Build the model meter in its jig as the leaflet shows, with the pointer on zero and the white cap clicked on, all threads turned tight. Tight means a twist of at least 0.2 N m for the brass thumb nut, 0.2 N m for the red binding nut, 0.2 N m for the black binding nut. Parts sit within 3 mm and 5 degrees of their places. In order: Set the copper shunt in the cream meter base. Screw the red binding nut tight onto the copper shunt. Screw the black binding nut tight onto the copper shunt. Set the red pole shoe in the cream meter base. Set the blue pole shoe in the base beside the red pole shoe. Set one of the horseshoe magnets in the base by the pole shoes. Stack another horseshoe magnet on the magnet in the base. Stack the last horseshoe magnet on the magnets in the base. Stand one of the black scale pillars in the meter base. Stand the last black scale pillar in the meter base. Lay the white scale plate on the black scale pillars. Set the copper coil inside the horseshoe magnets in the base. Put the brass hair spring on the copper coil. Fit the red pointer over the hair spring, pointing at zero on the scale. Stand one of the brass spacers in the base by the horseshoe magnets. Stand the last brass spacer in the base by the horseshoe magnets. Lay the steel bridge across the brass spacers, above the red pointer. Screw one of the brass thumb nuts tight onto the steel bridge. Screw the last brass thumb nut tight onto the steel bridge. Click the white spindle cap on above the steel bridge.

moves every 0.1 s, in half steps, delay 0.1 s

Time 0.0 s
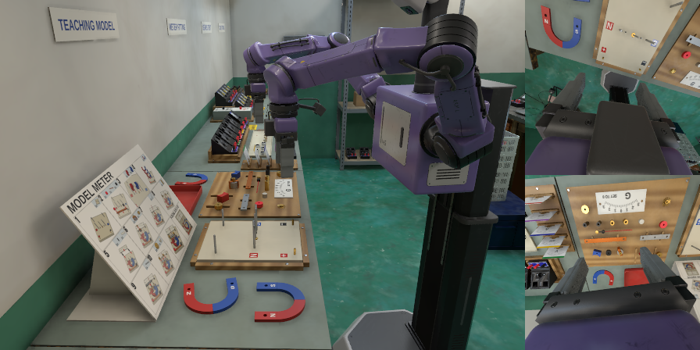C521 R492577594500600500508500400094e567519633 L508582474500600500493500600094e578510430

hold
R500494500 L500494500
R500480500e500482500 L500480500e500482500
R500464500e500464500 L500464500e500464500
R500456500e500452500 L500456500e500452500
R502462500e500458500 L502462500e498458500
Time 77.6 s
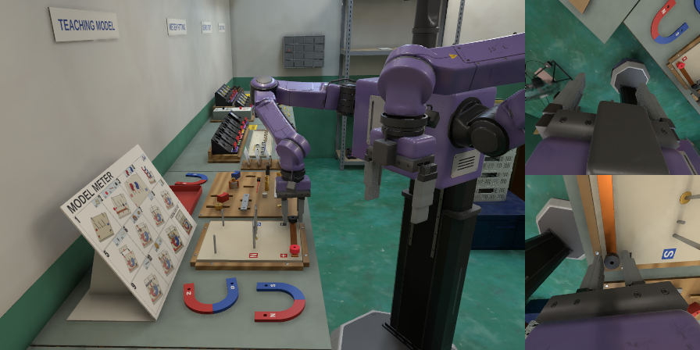C521 R517633506500600500400500494025e498551583 L551574400500600500452500588094e634511407

hold
R500500500498526500500
R500500500498568500500
R500500500500608500500e501482494
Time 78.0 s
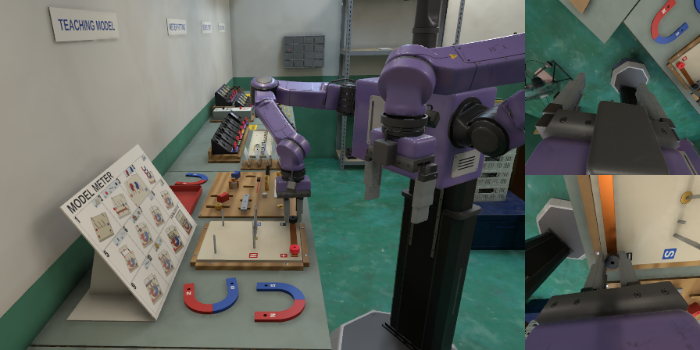C521 R517633506500600500400500501025e498550583 L551574400500600500452500588094e634511407

R500500500500628500500
R500500500500636500500e501478494
R500500500500638500500
R500500500500638500500e502476489
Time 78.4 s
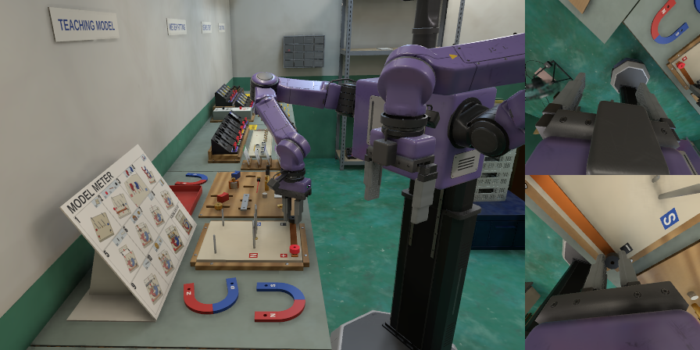C521 R517634506500600500426500567025e498546581 L551574400500600500452500588094e634511407

R500500500500638500500
R500500500500638500500e503478491
R500500500500638500500
R500500500500638500500
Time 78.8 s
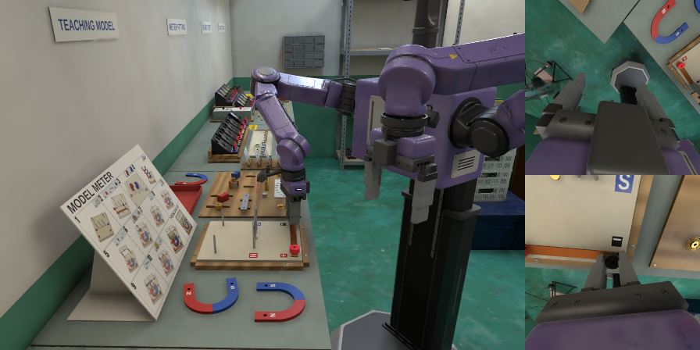C521 R516634506500600500497500600025e498542579 L551574400500600500452500588094e634511407

R500500500500638500500e505472485
R500500500500638500500
R500500498500638500500e506474487
R500500498500638500500
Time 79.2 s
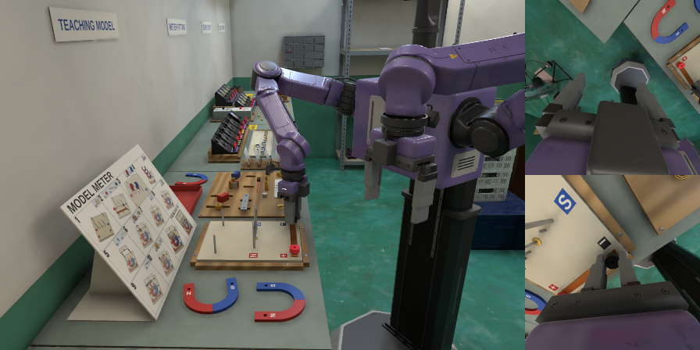C521 R517634506500600500570500572025e500536576 L551574400500600500452500588094e634511407

R500500498500638500500e507470484
R500500498500638500500
R500500498500638500500e511466480
R500500498498638500500
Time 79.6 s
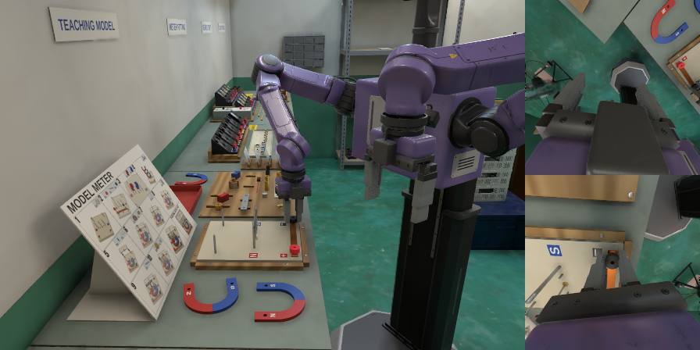C521 R517634506500600501600500499025e501531573 L551574401500600500452500588094e634511407

R500500498498638500500e515466479
R500500498500638500500
R500500498500638500500e518464474
R500500498500638500500
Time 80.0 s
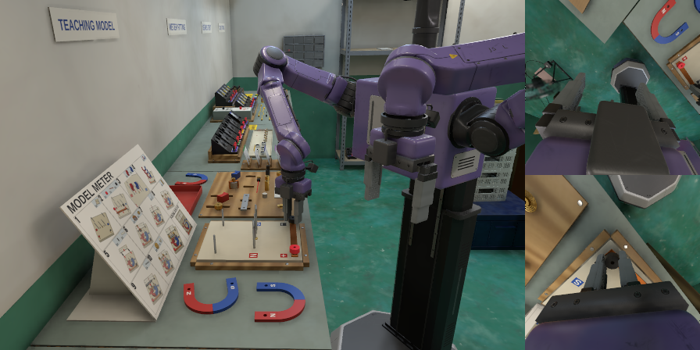C521 R517634506500600500569500427025e504525569 L551574401500600500452500588094e634511407

R500500498500638500500e523460467
R500500498500638500500
R500500498500638500500e528458462
R500500498500614500500
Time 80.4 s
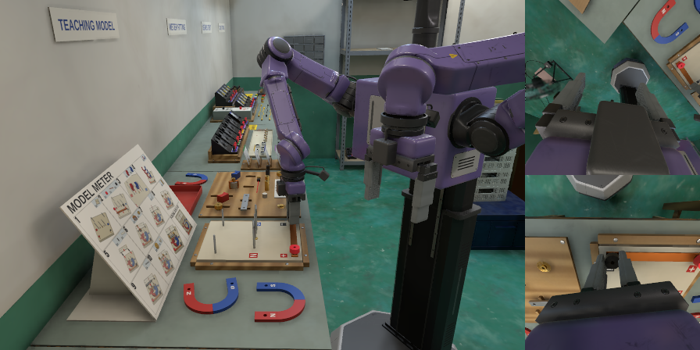C521 R517634506500600500495500400025e508517563 L551574401500600500452500588094e634511407

R500500498500572500500
hold
hold
hold
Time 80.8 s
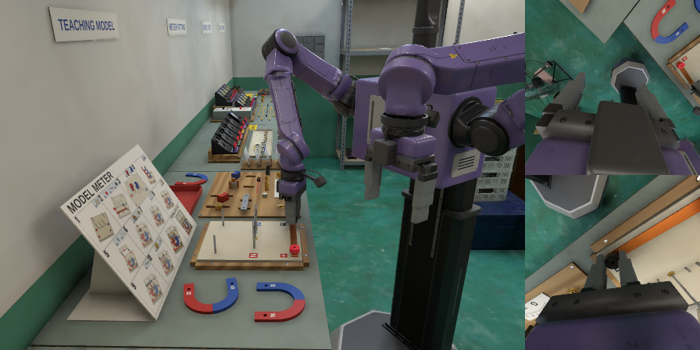C521 R517634506500600500455500411025e511515560 L551574401500600500452500588094e634511406

hold
R500500498500498500510
R500500498500498500509
R500500500
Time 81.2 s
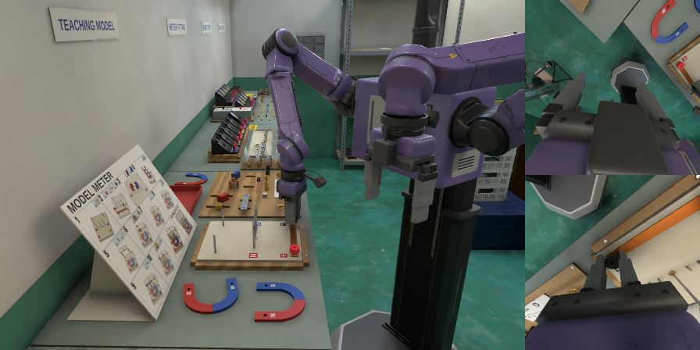C521 R517634506500600500455500411035e511515560 L551574400500600500452500588094e634511406

hold
R500500502500476500500e492510512
R500500502500434500500
R500500500500392500500e472536538
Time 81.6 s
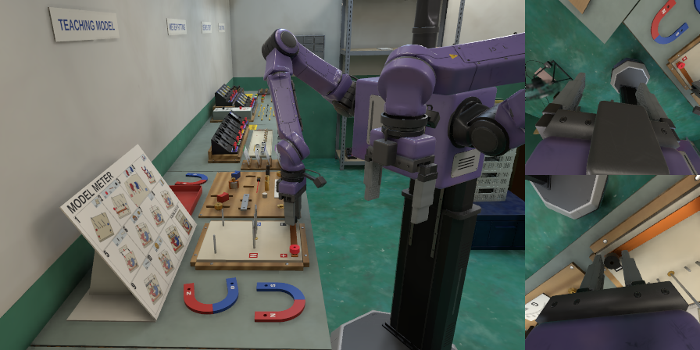C521 R517634506500600500461500408034e510516561 L551574400500600500452500588094e634511406

R500500500500370500500
R500500500500364500500e470546538
R500500500500364500500
R500500500500362500500e476544535
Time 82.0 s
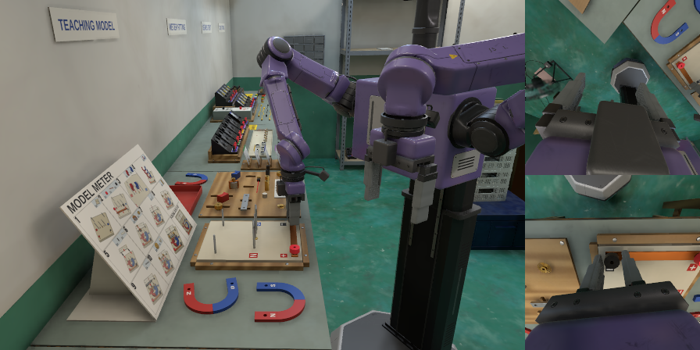C521 R517634506500600500532500405034e505523568 L551574400500600500452500588094e634511407

R498500500500362500500
R500500502500362500500e481542532
R500500500500362500500
R500500502500362500500e486538525
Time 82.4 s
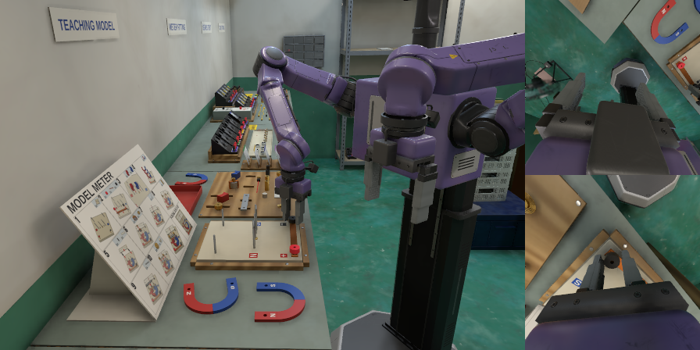C521 R517634506500600500591500458034e502530573 L551574400500600500452500588094e634511407

R500500500498362500500
R500500500498362500500e490536522
R500500500500362500500
R500500500500362502500e491534518
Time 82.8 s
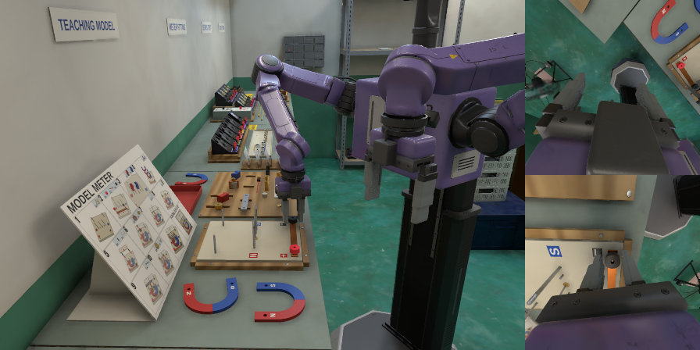C521 R517634506500600500593500536034e500536576 L551574400500600500452500588094e634511407

R500500500500362502500
R500500500500362500500
R500500500500362500500e494532513
R500500500500364500500
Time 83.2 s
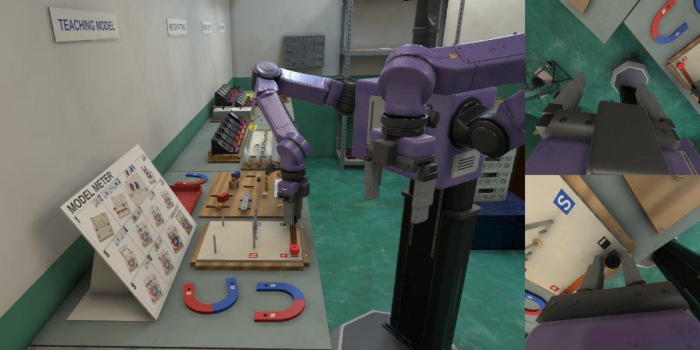C521 R517634506500600500538500592034e499540578 L551574400500600500452500588094e634511407

R500500500500364500500
R500500502500362500500e497528515
R500500500500362500500
R500500500500362500500
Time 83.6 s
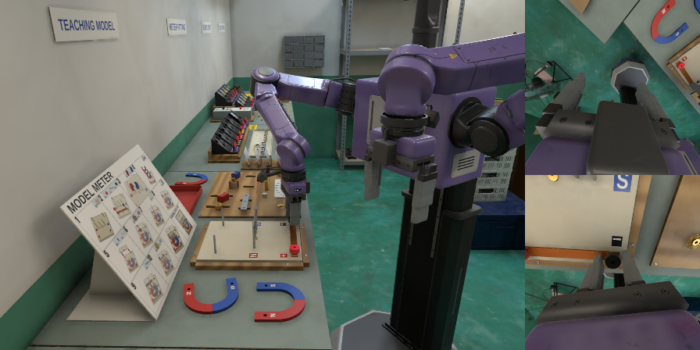C521 R517634506500600500460500592034e498545581 L551574400500600500452500588094e634511406

R500500500500362500500e498526511
R500500500500362500500
R500500502500362500500
R500500500500386500500e498520513
